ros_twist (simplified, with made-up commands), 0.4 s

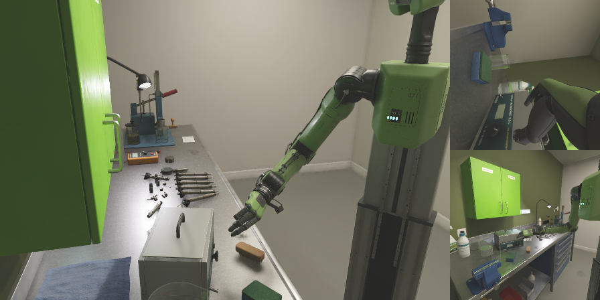R 511 -332 139, 70 -44 -56, 69 62 37, 36, tips 15 12 124, 15 82 125, 6 44 74, -10 40 66. Camera 1238 178 701, -76 -57 -33, -60 80 1

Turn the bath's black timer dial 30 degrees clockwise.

finished: true
